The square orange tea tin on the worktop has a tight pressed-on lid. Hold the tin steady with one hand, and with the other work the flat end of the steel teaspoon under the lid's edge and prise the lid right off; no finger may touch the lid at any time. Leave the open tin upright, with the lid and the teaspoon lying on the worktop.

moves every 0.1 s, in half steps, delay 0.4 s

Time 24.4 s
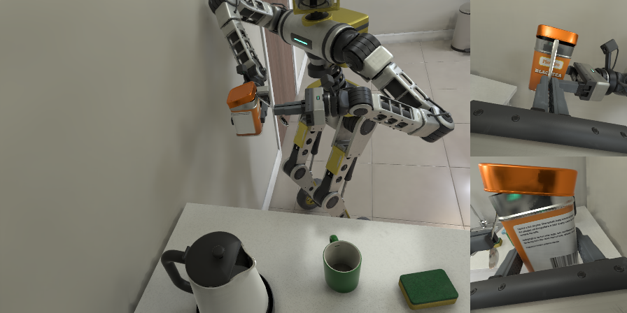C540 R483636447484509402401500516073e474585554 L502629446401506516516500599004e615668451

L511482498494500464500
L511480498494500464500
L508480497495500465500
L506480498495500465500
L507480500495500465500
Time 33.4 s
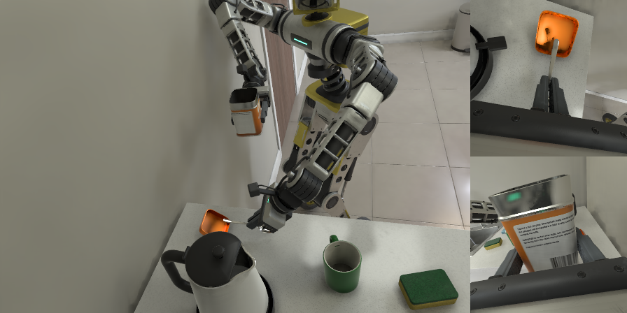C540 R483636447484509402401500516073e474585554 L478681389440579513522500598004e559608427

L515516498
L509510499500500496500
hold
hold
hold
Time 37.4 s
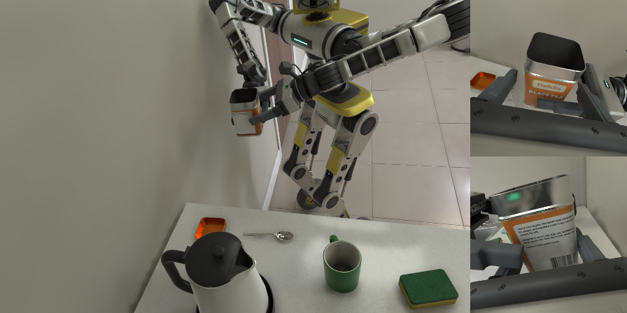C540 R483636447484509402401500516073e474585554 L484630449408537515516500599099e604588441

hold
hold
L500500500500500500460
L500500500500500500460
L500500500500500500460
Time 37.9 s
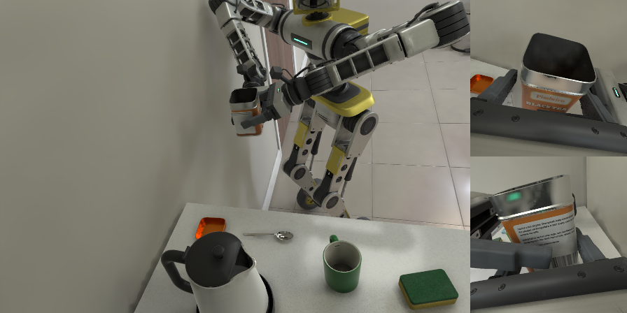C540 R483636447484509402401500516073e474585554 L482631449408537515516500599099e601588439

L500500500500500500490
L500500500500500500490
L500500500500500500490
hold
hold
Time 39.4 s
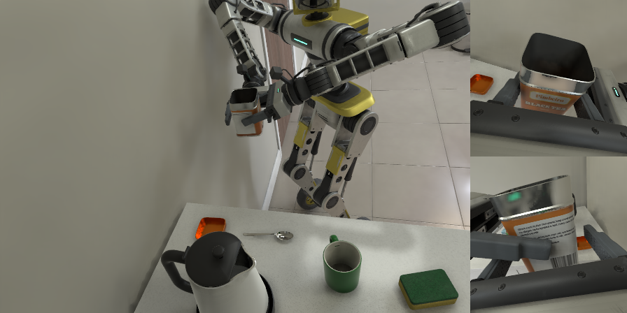C540 R483636447484509402401500516110e474585554 L482631449408537515516500599073e601588439

L508448460
L513456456
L527478452e521506508
L544504451498504501500
L561526450498506501500
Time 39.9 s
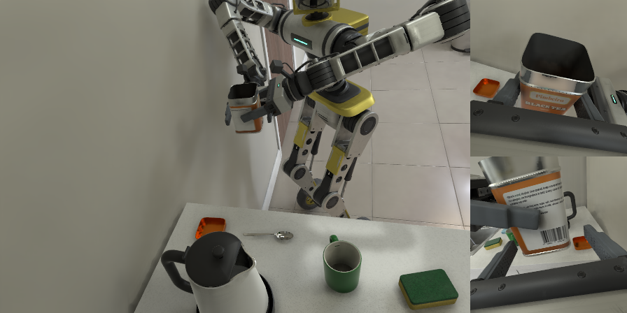C540 R483636447484509402401500516110e474585554 L483621441409537515516500599073e603586442

L568540450500506500500
L571548451502506499500
L571550451500508500500
L572550450500508500500e527526509
L572550450499506498500
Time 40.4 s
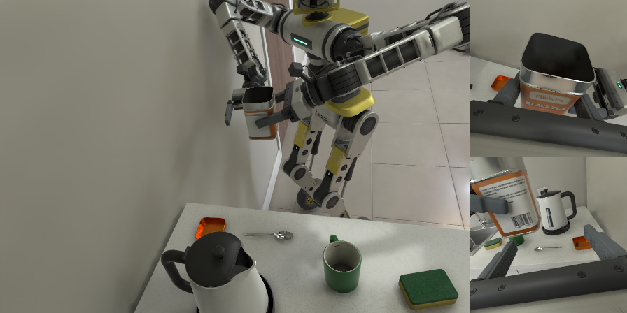C540 R483636447485509402401500516110e474585554 L496624428409537518519500598073e614595442

L574548448499506498500
L574548448500508500500
L573550447500508500500
L571550448499506498500
L572550450499506498500
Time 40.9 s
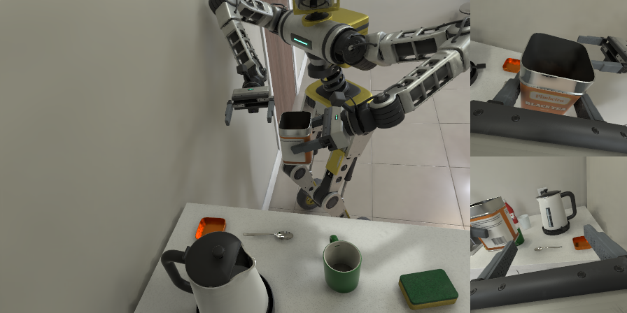C540 R483636447485509402401500516110e474585554 L518638413410537525527500596073e621602445

L572550450500506500500
L570550446500506500500
L565552445500506500500
L553556442
L539560438
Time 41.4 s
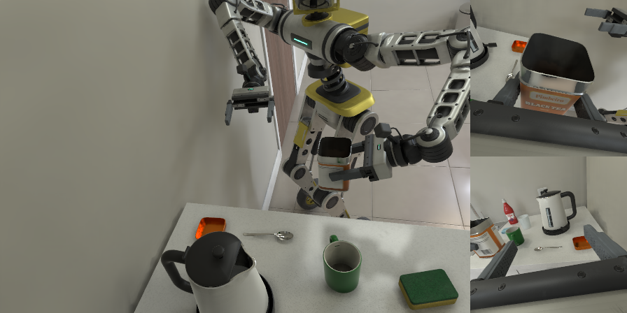C540 R483636447484509402401500516110e474585554 L538652399412537530533500595073e621608442

L522564441
L508564452
L500558469499498498500
L496548486
L496534498
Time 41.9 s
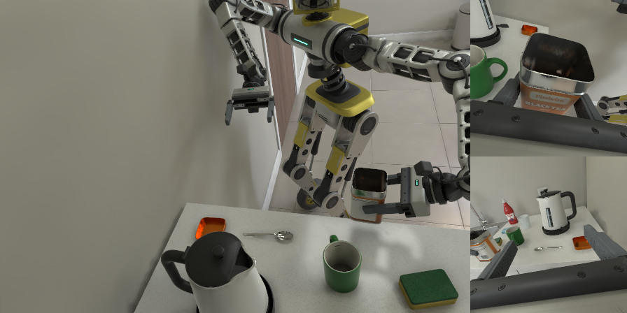C540 R483636447484509402401500516110e474585554 L549666385413537532535500594073e612622433

L497520499
L500510500
hold
hold
hold
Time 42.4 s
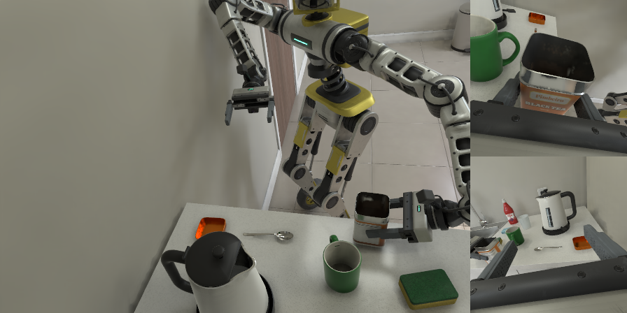C540 R483636447484509402401500516110e474585554 L548677380413537531534500594073e606631430

hold
L500502500500500500537
hold
hold
hold
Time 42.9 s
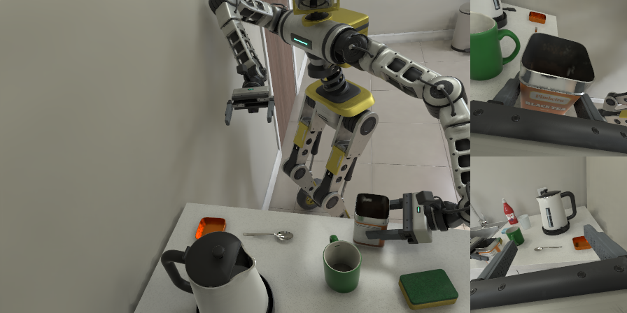C540 R483636447484509402401500516110e474585554 L549677381413537531534500594073e605631430

hold
hold
hold
hold
hold
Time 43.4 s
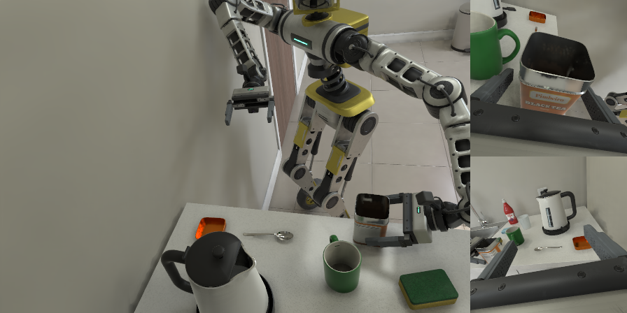C540 R483636447484509402401500516110e474585554 L549678381413537531534500594110e605631430

hold
hold
Le497498499
L502498499
L511484495
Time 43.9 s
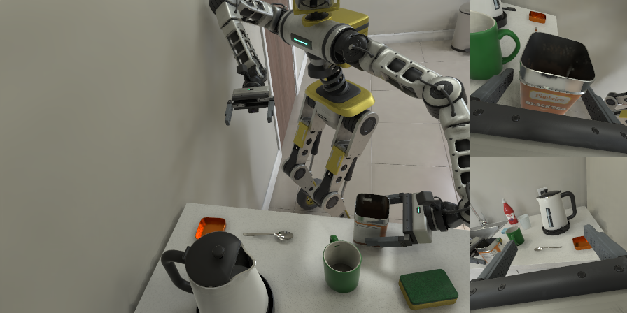C540 R483636447484509402401500516110e474585554 L549678381413537531534500594110e605631430

L525468491
L543446485
L552432481
L557426478
L554430480
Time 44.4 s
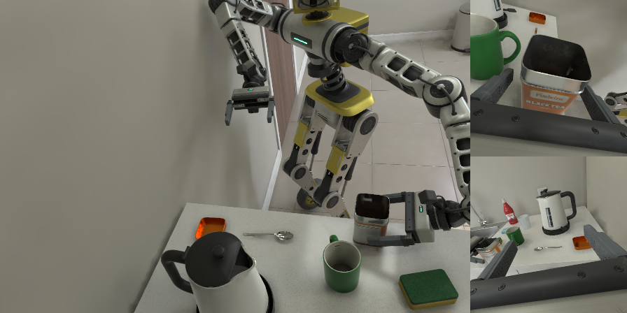C540 R483636447484509402401500516110e474585553 L551674380413537531534500594110e606629430

L539450487e465512486
L522472493e465508486
L512482497e475500490
L506488498e488498496
Le495496496
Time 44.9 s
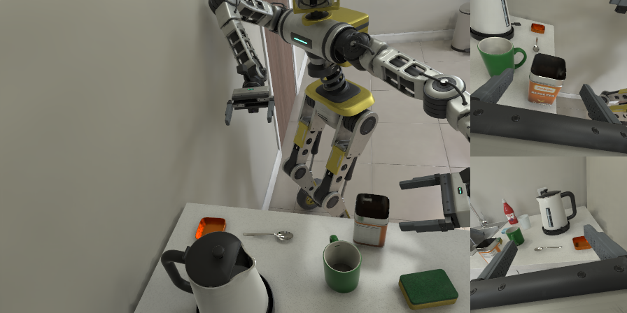C540 R483636447484509402401500516110e474585553 L565656375413537531534500594110e602630429

Le496498498
Le497498499
Le499500498
Le500500500
hold
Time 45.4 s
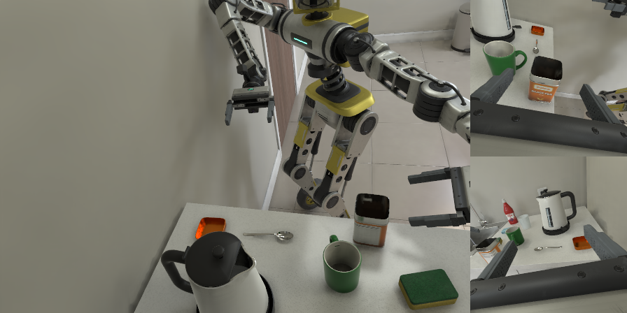C540 R483636447484509402401500516110e474585553 L567654374413537531534500594110e598630427

hold
hold
hold
hold
hold
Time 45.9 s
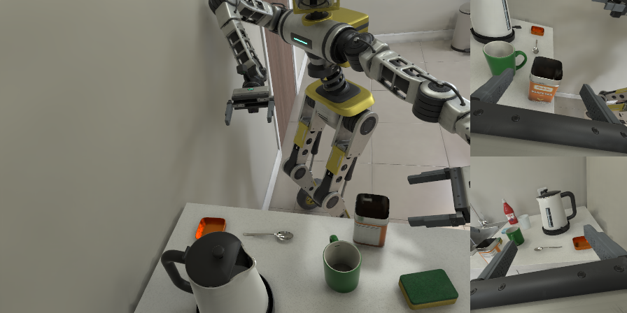C540 R483636447484509402401500516110e474585553 L567654374413537531534500594110e598630427

hold
hold
hold
hold
hold
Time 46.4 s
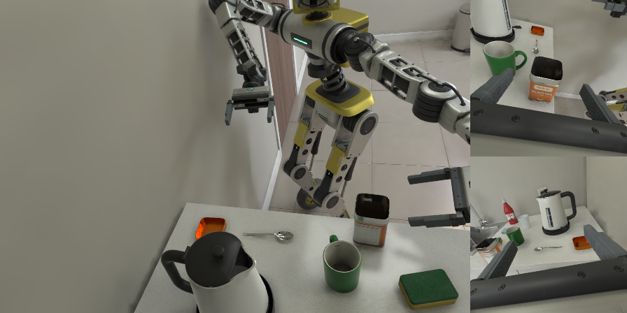C540 R483636447484509402401500516110e474585553 L567654374413537531534500594110e598630427

hold
hold
hold
hold
hold
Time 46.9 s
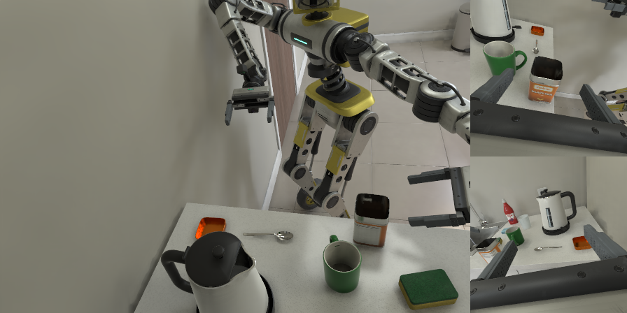C540 R483636447484509402401500516110e474585553 L567654374413537531534500594110e598630427

hold
hold
hold
hold
hold
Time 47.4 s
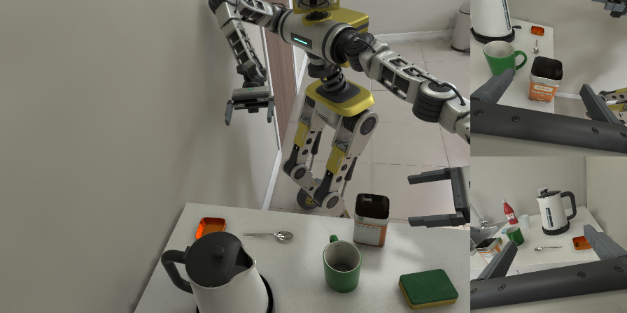C540 R483636447484509402401500516110e474585553 L567654374413537531534500594110e598630427

done
